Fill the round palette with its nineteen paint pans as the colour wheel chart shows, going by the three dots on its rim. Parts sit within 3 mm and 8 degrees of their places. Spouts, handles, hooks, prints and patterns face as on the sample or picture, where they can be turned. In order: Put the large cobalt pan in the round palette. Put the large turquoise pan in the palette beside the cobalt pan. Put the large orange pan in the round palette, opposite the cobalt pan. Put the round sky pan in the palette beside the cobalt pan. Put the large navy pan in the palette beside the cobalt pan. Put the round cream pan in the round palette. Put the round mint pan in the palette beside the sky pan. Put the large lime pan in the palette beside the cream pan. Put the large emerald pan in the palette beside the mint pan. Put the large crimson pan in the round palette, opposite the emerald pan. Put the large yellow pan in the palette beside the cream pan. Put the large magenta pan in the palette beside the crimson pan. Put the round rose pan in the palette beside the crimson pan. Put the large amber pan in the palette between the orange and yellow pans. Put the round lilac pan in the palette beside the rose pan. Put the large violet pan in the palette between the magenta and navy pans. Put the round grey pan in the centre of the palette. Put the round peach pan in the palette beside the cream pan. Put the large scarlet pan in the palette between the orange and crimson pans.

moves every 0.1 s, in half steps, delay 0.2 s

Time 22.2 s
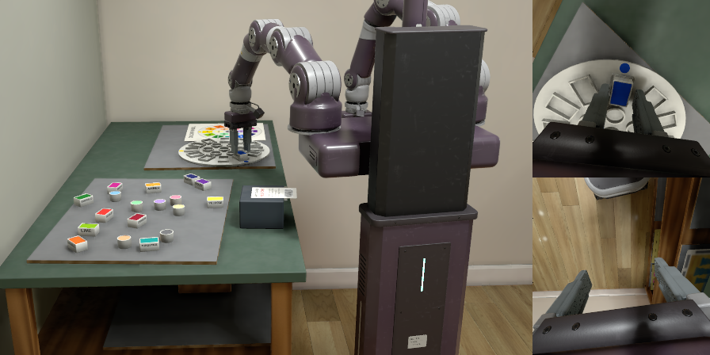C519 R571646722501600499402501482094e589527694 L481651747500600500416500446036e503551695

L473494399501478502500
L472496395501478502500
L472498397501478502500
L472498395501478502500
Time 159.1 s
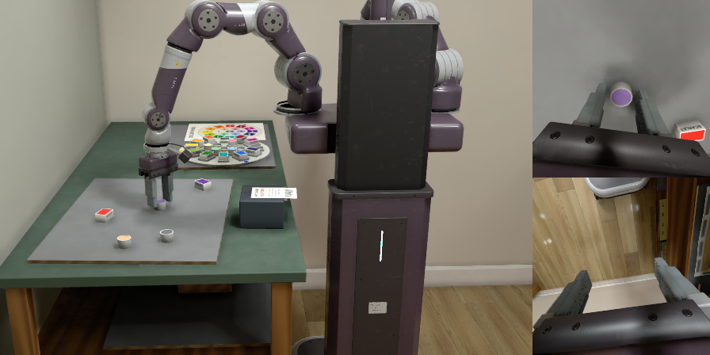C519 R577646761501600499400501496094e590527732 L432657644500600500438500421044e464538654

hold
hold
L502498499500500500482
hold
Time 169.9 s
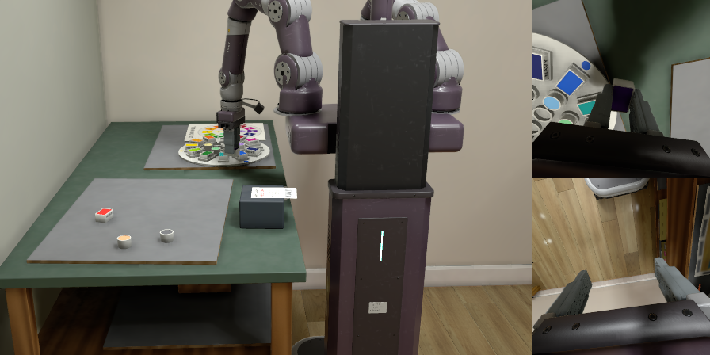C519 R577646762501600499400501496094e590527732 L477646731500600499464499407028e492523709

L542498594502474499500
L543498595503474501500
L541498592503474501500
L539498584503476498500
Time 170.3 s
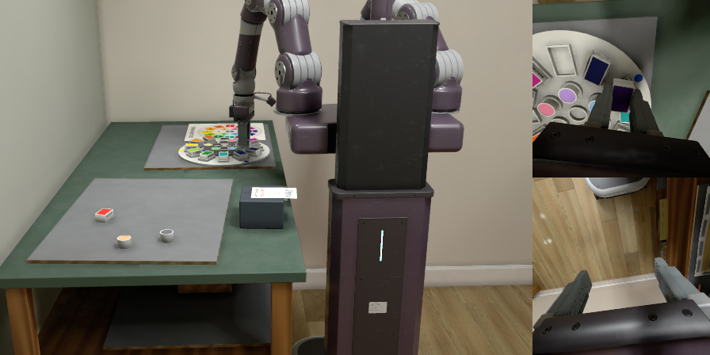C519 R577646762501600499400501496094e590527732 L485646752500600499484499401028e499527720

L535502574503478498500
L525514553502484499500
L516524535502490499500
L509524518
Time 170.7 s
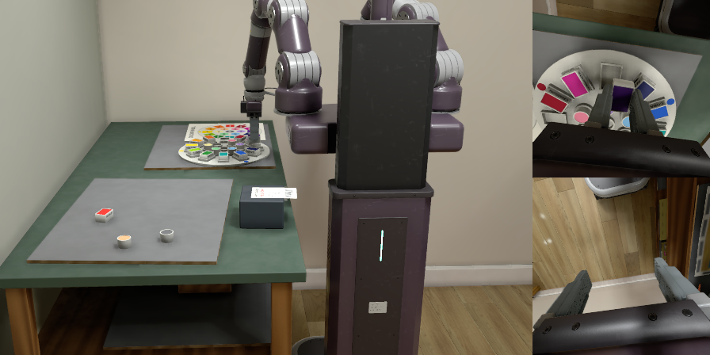C519 R577646762501600499400501496094e590527732 L493647769500600499501499400028e505532729

L505516504
L502506499
hold
hold
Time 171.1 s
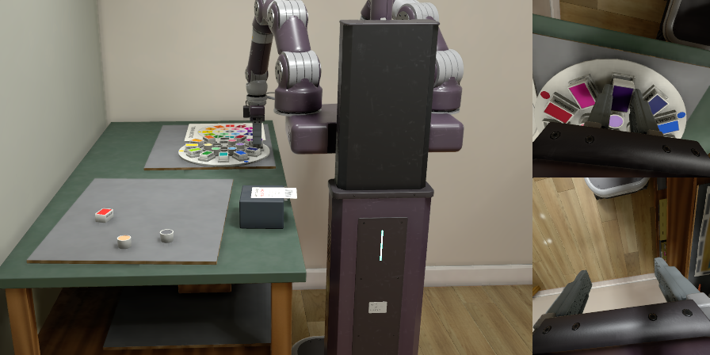C519 R577646762501600499400501496094e590527732 L494652773500600500504500400028e506537733

L503502498
L504508500
L503508501
L499508498
L499510498
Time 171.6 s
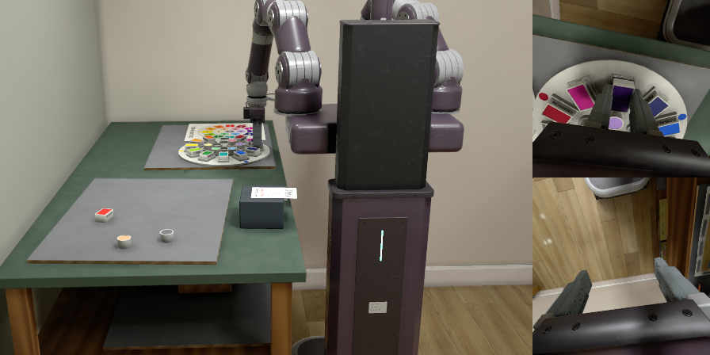C519 R577646762501600499400500496094e590527732 L494653773500600500504500400028e506538734

L502510499
L503506498
hold
hold
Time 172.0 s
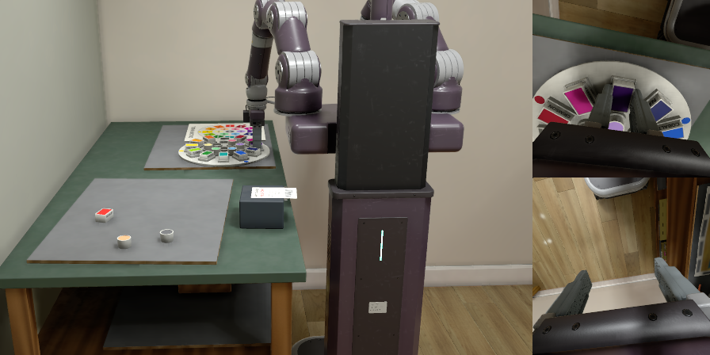C519 R577646762501600499400501496094e590527732 L494655773500600500504500400028e505540734

L502498499500500500500
hold
hold
hold
L501498497500500500510
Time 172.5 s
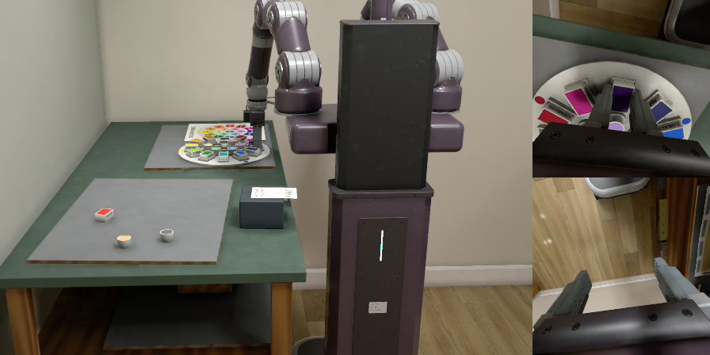C519 R577646762501600499400500496094e590527732 L494655773500600500504500400028e506540734

L501498497500500500508
hold
L502498499
L502490499
L502468499
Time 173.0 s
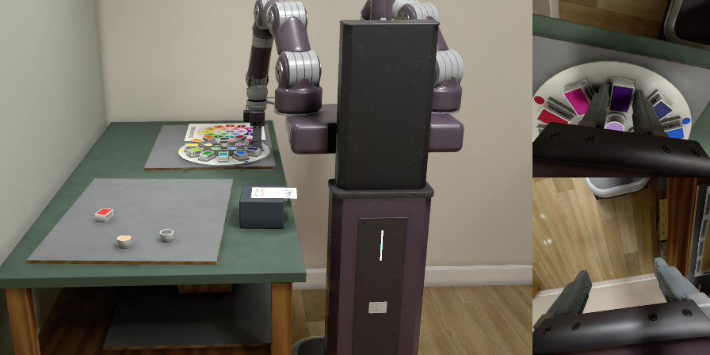C519 R577646762501600499400501496094e590527732 L494656773500600500504500400036e506540734

L496456486
L481462460499504498500
L464476435500508496508
L451488418500510496500
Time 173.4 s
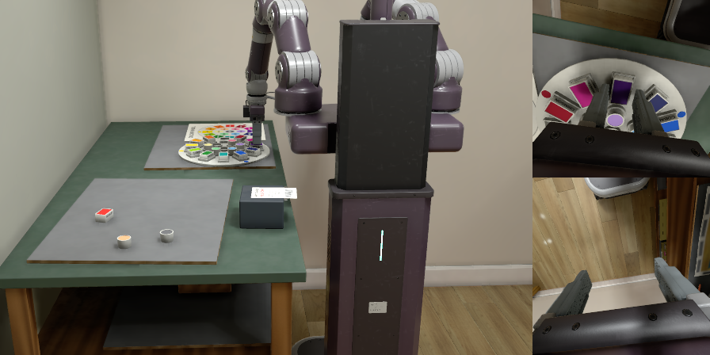C519 R577646762501600499400500496094e590527732 L494650772500600500504500400036e506536732

L445496407500510496500
L443498404498512497500
L443500404497512499500
L443500404498510504500
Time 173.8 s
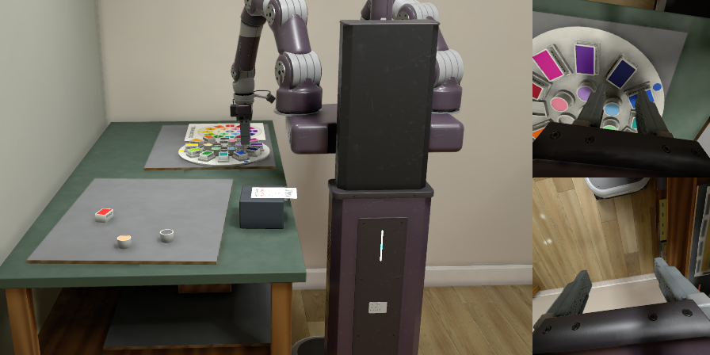C519 R577646762501600499400500496094e590527732 L484647755504600501497501400044e498529722

L443498404500512507500
L442498402500512507500
L442500402499512505500
L442500402498512504500
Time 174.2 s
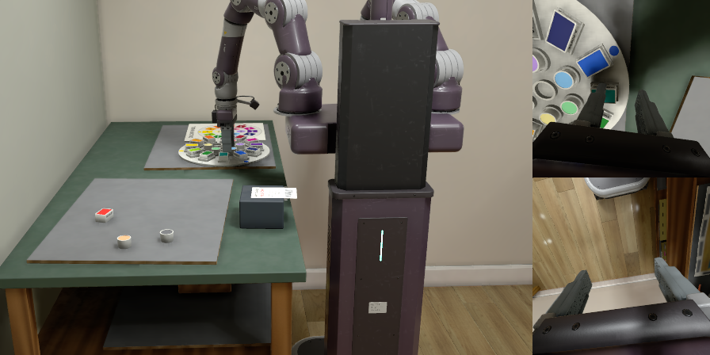C519 R577646762500600499400500496094e590527732 L471647735502600501488501401044e489526711

L443498401498512504500
L447498399497512502500
L452498396497512502500
L457500393498512501500
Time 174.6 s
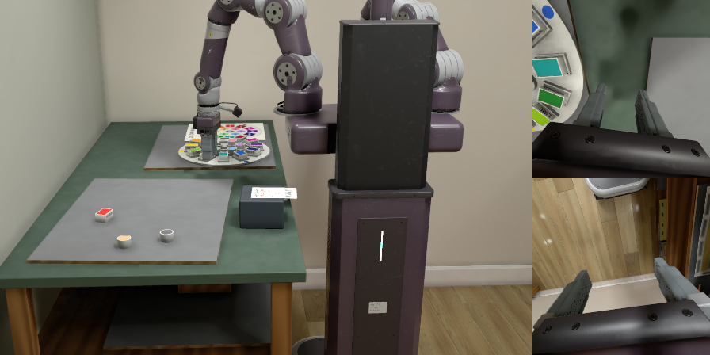C519 R577646762501600499400500496094e590527732 L458647713500600501479501402044e481525698

L464500393498510501500
L468498388497512502500
L474498387497512502500
L482498387497512502500
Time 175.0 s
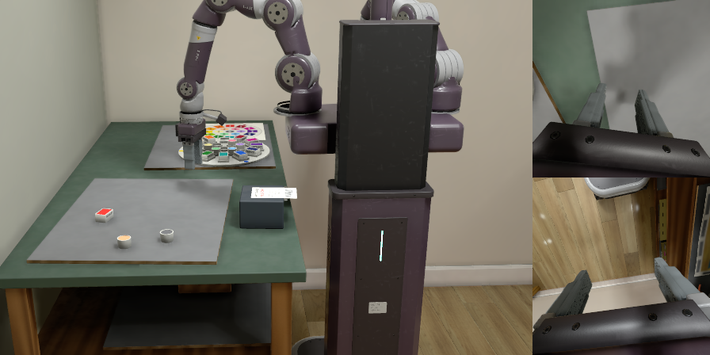C519 R577646762500600499400500496094e590527732 L448647691501600501470501405044e475525684

L487498384497512499500
L492500386496512498500
L497500385494512494500
L502498382491512489500
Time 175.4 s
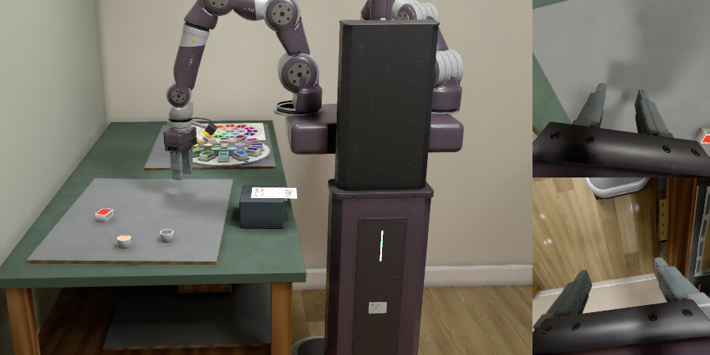C519 R577646762500600499400500496094e590527732 L444647667500600501461501408044e472525668

L505498383489510486500
L506498385487510482500
L506498382485512479500
L505498380485512479500
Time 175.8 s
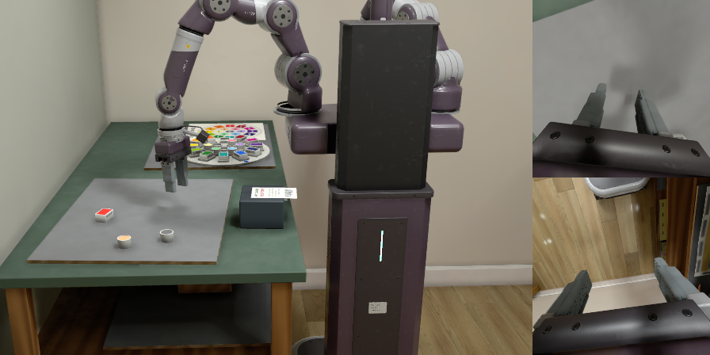C519 R577646761500600499400500496094e590527732 L444647639509599496453501412044e470529651

L502498382485512483500
L502498382488512488500
L503498389491512493500
L502502394492512495500
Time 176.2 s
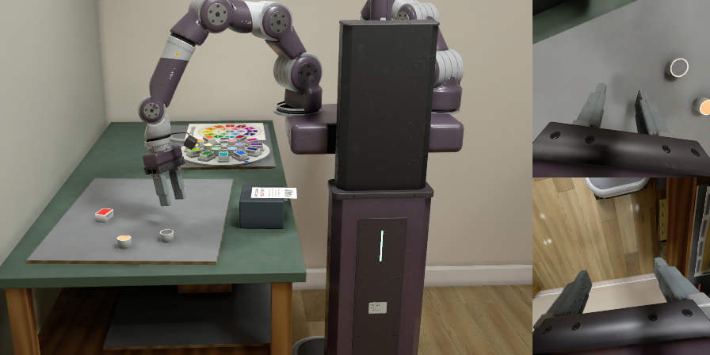C519 R577646761501600499400500496094e590527732 L444647616521597487446501416044e468534643

L502508413495508496500
L500518449497504499500
L500520477
L500512493497502499500
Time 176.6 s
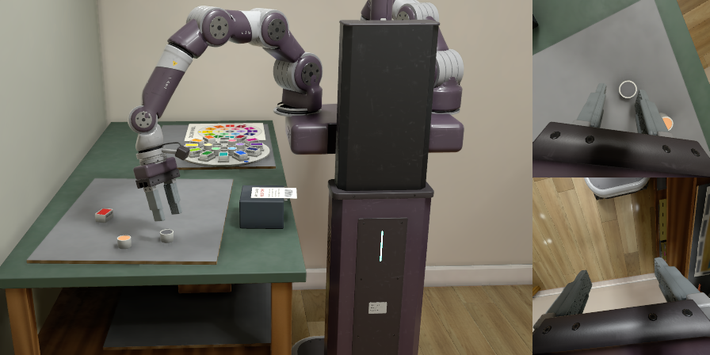C519 R577646761500600499400500496094e590527732 L445648594525595483439501420044e468541632

hold
hold
L500506504
L501516506
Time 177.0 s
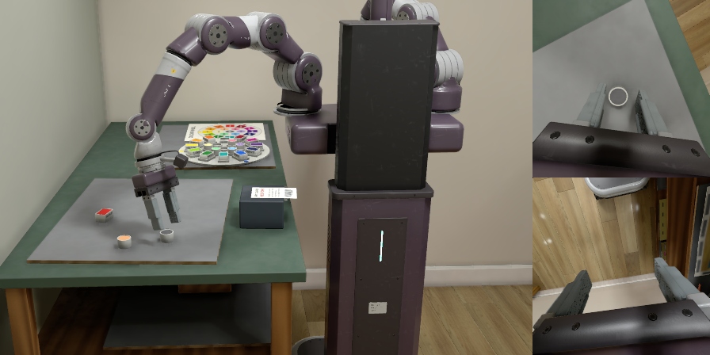C519 R577646761501600499400501496094e590527732 L445651591525595481438501421044e468544630

L503522505
L501520502
L500514500
L503508501
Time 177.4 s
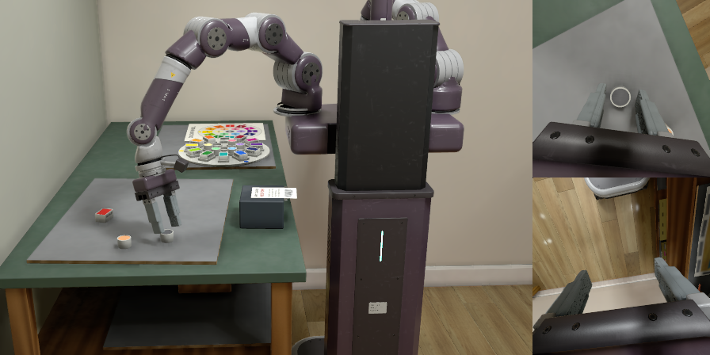C519 R577646761501600499400501496094e590527732 L445654592525595481438501421044e467546630

hold
hold
L500498500498500501482
hold
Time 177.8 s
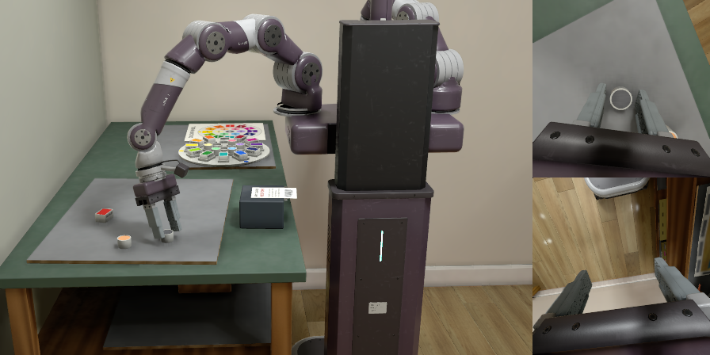C519 R577646761501600500400501496094e590527732 L445657592525595481438500421044e466548630

L503498501
hold
L503496501500500500495
L503484501
L502468503
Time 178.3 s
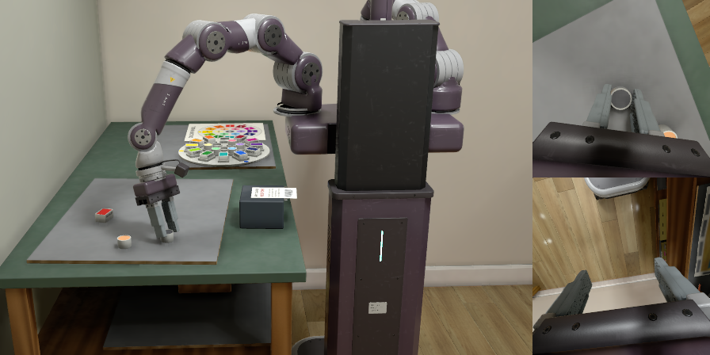C519 R577646761501600500400501496094e590527732 L445656592524595480438500421030e466548630

L504452526501496502500
L505446551501492502500
L508462579502486499500
L508482603503482501500
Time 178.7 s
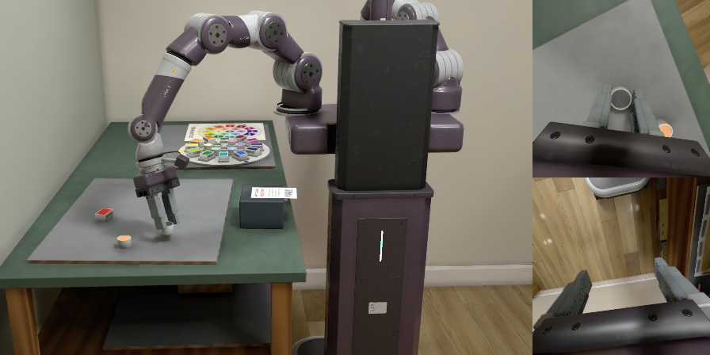C519 R577646761501600500400501496094e590527732 L445650594524595481439499421030e468542632

L506496611508482509500
L504500612514482520500
L504500612517482525500
L504500612516482527500
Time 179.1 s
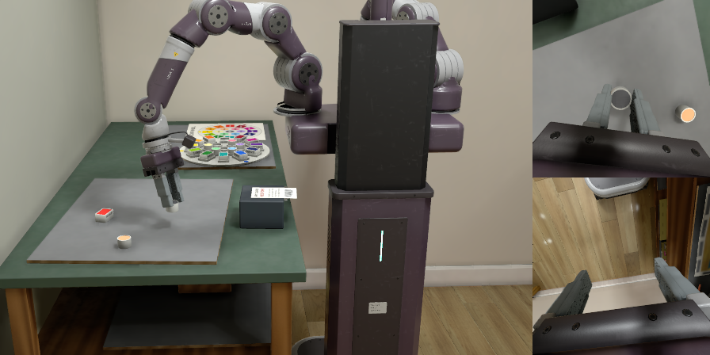C519 R577646761501600499400501496094e590527732 L446645615523596485449499414030e469533643

L503500617514482527500
L504500616512480521500
L506500615509480511500
L509498613505482504500
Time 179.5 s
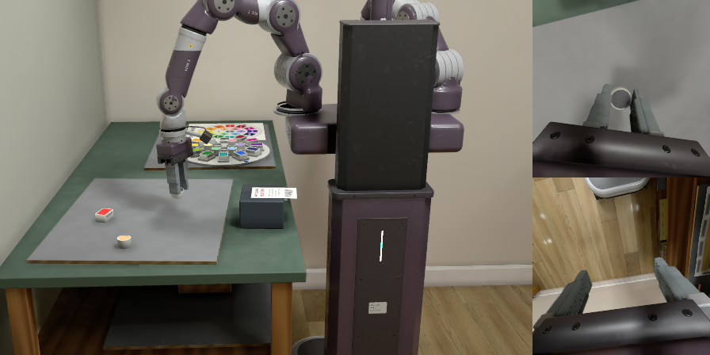C519 R577646761501600500400501496094e590527732 L446645639505600496461498408030e473526653

L511498612503482501500
L512500614503482501500
L513500611503482501500
L516498612504480500500
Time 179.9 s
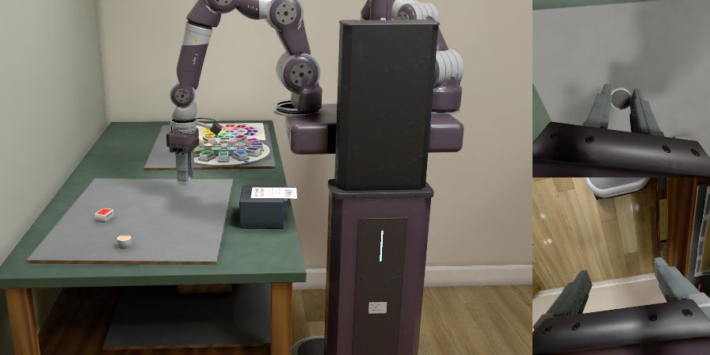C519 R577646762501600500400501496094e590527732 L448645664500600499475499403030e474523668

L517498611504482500500
L518498613503482501500
L519498610503482501500
L520498612503482498500
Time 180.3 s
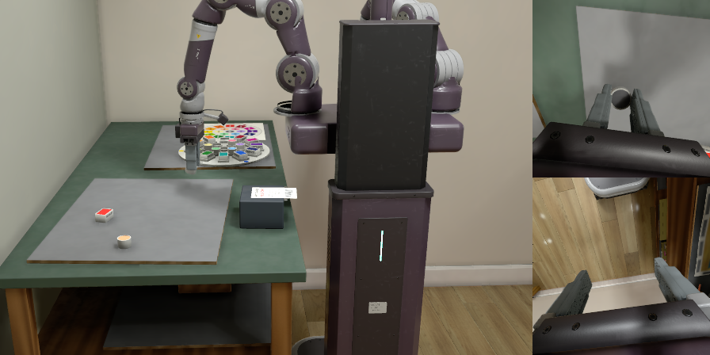C519 R577646762501600499400501496094e590527732 L450646689500600499489499401030e476523683

L523500612503480493500
L527500612504480488500
L528498609505482481500
L531496610507482473500
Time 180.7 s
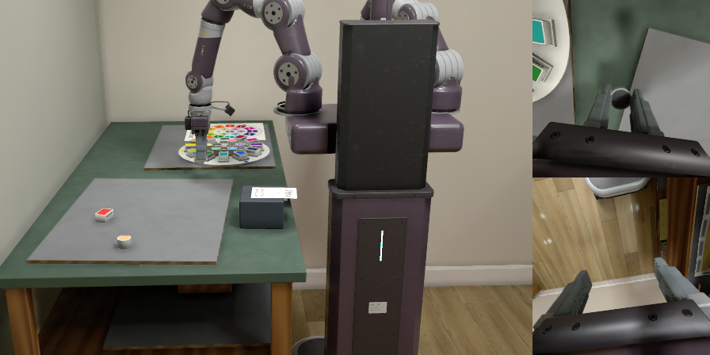C519 R577646762501600499400501496094e590527732 L455646716503600498506498400030e480526702

L531496610509482469500
L530496608509482469500
L528498609507482477500
L526498610504482488500
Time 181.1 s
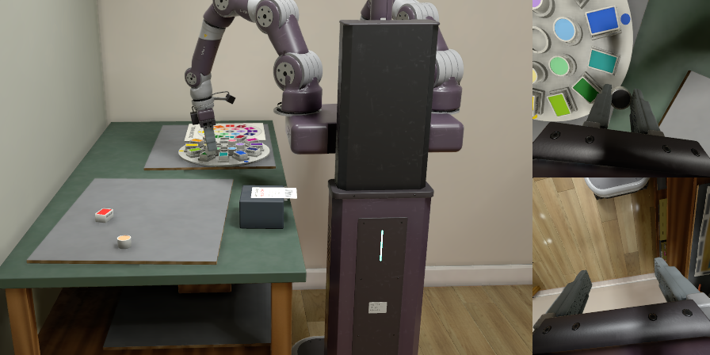C519 R577646762501600499400501496094e590527732 L460645737519598503518499402030e478530710

L524496602504482495500
L520498593504484500500
L515512572503488501500
L512524547502490499500
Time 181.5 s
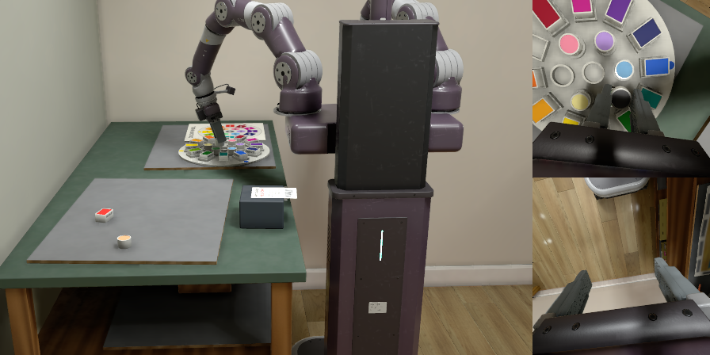C519 R577646762501600499400501496094e590527732 L466645761529595508531499405030e479538721

L505524525
L502518508
L503508501
hold
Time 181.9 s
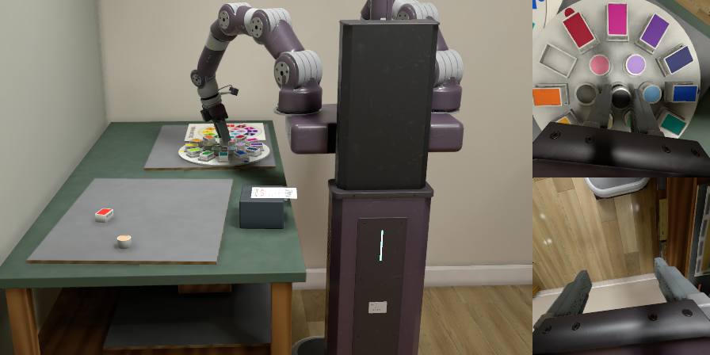C519 R577646762501600499400501496094e590527732 L468650772529595511537499407030e481544727

L501498497
hold
hold
hold
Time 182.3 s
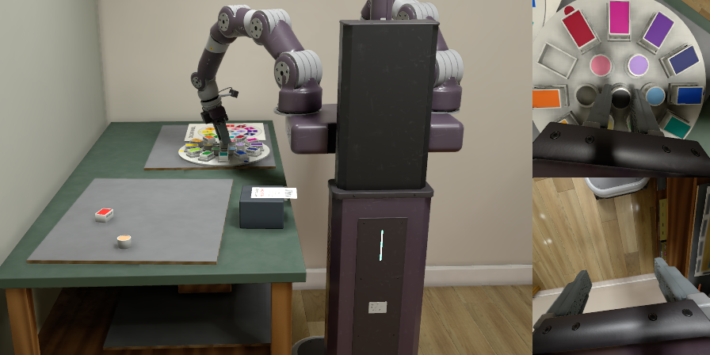C519 R577646762501600499400500496094e590527732 L468651772529595511537500407030e480545728

hold
L503496498
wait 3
L501500497
L501504497
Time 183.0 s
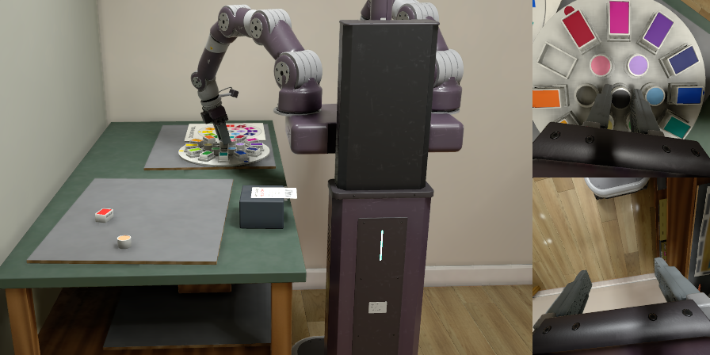C519 R577646762501600499400501496094e590527732 L468651772529595511537500407030e480545728

L502506499
L502508499
L501510497
L501510497
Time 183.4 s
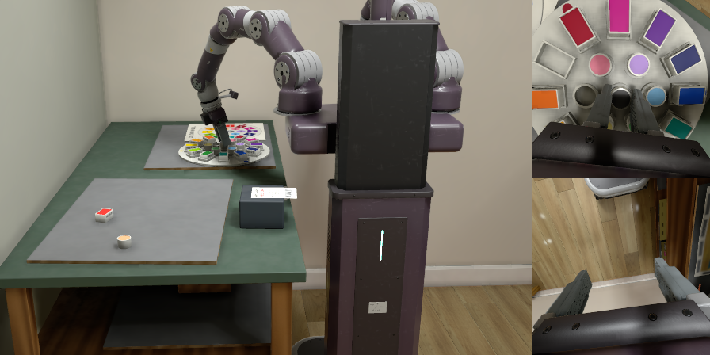C519 R577646762501600499400501496094e590527732 L468653772529595511537499407030e480546728

L502506499
L502502499501500502500
hold
hold
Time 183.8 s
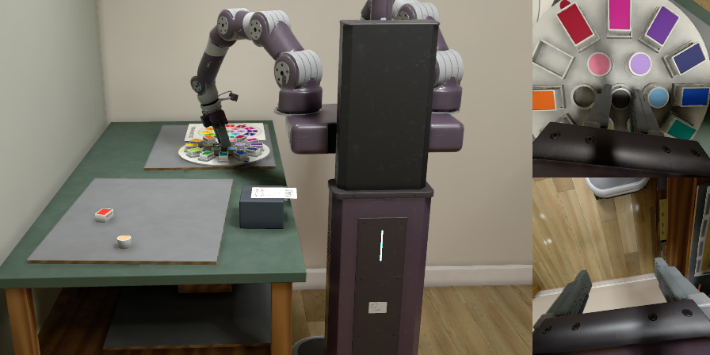C519 R577646762500600499400500496094e590527732 L468654772529595511537500407030e480548728

L502498499
hold
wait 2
L502498499500500500510
L502498499500500500508
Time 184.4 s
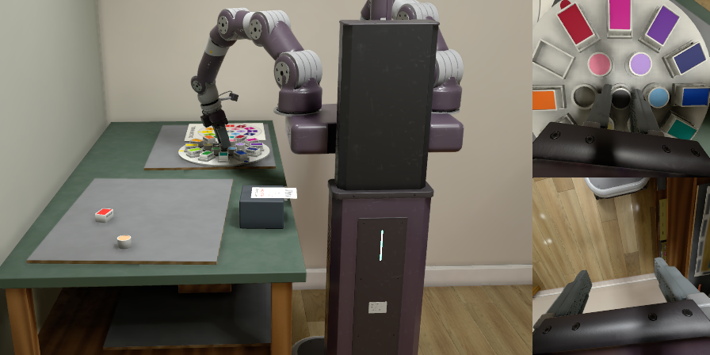C519 R577646762501600499400501496094e590527732 L467654772528595511537500407030e480548728

hold
hold
L502490496
L502476496
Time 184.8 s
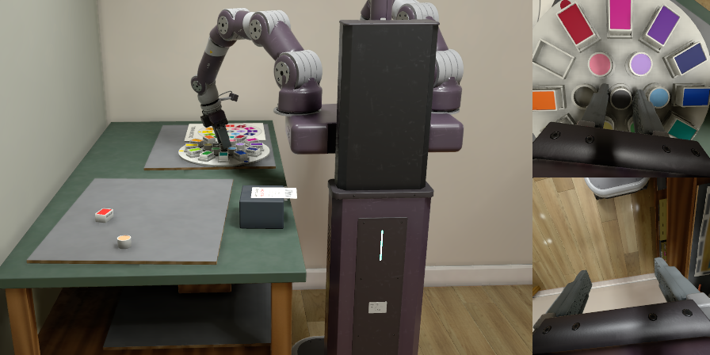C519 R577646762501600499400501496094e590527732 L467654772529595511537500407038e480548728

L499464487
L491466458498496504500
L483474429497492507507
L478486408496490509500
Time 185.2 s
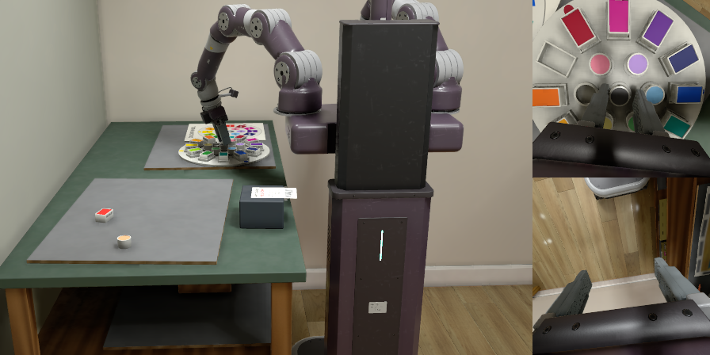C519 R577646762501600499400501496094e590527732 L467650771528595512537500407038e480544727

L474494394496488509500
L474498390493488509500
L474500390492490510500
L473500388491490512500
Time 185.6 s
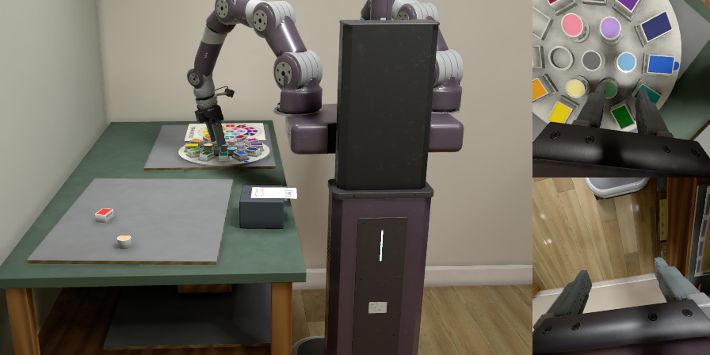C519 R577646762501600499400501496094e590527732 L462647752522597512545501410045e479534716

L472498386489488516500
L471498385488488519500
L469500386488488519500
L472500386489488516500
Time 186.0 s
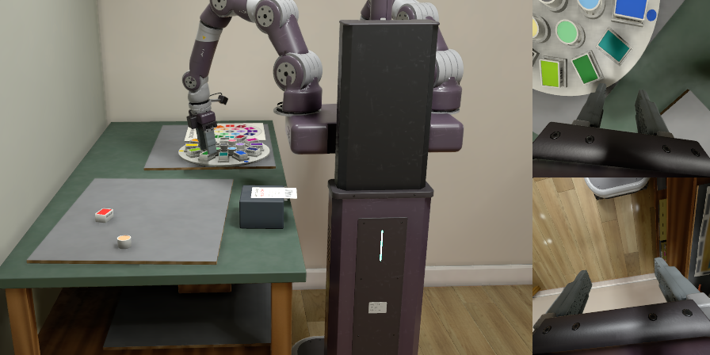C519 R577646762501600499400501496094e590527732 L456647729512599508552500414045e477528705

L473498388490488511500
L474498390493488504500
L474500387495488503500
L476500386497488502500
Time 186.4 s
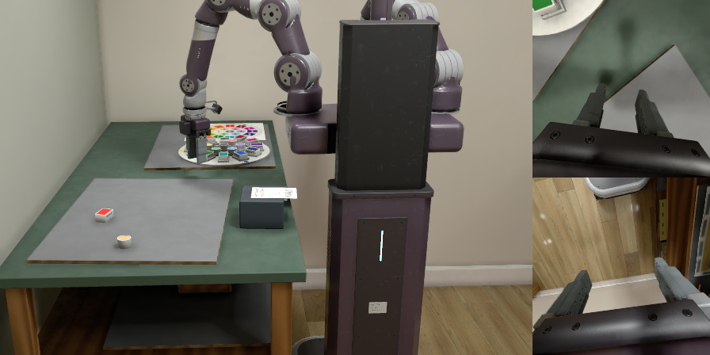C519 R577646762500600499400500496094e590527732 L449647704501600502559501420045e475525692

L475498389498488501500
L474498387497488502500
L474498390493490504500
L474498387491488505500
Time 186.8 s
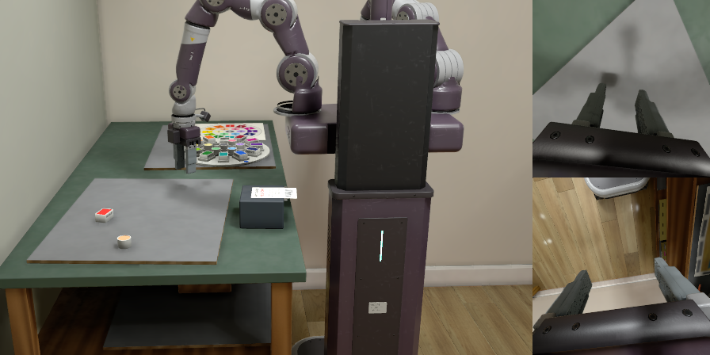C519 R577646762500600499400500496094e590527732 L444647680500600501567501425045e471525677

L473498385491488508500
L472498386489488509500
L472496386489488509500
L474496387489488509500
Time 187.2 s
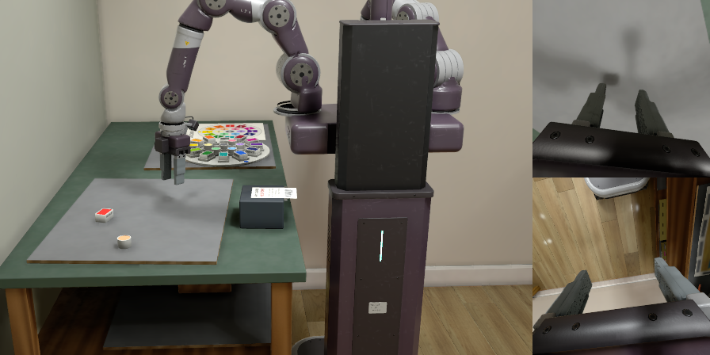C519 R577646762500600499400500496094e590527732 L438647656496600497573501431045e470526663

L474496387486488508500
L473498385486488508500
L473496388488488507500
L473496385490488506500
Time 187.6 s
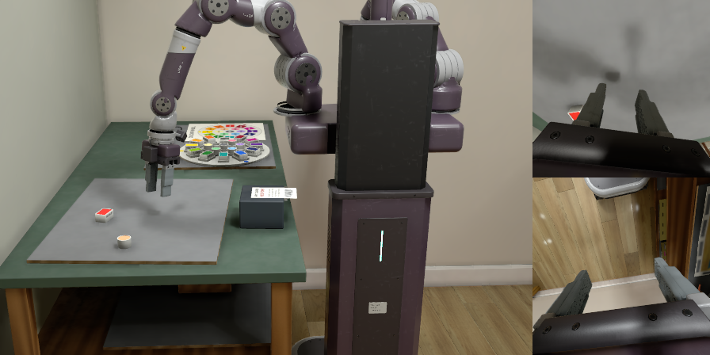C519 R577646761500600499400500496094e590527732 L432647632491599489579500438045e470529651

L473496385490488506500
L473496385488488507500
L474498390488488507500
L477500395490490506500
